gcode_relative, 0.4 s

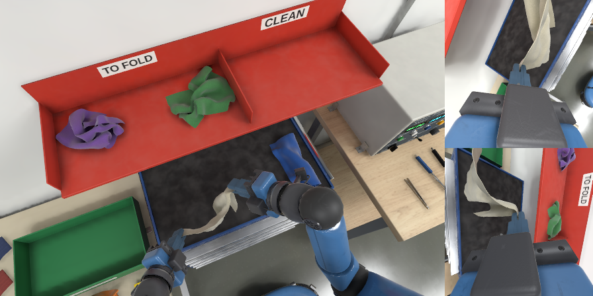R 573 64 369, 61 47 -63, 61 23 76, 2. L 532 238 266, 65 -44 -63, -76 -29 -58, 2. Base. Camera 390 156 991, 42 -14 -90, -37 -93 -2

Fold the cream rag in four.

T1 G91 G1 X-22.6 Y30.4 Z-34.6 A0.1 B-0.1 C-8.1 S0.0
T2 G91 G1 X-7.5 Y53.7 Z5.8 A10.3 B-4.2 C0.1 S0.0
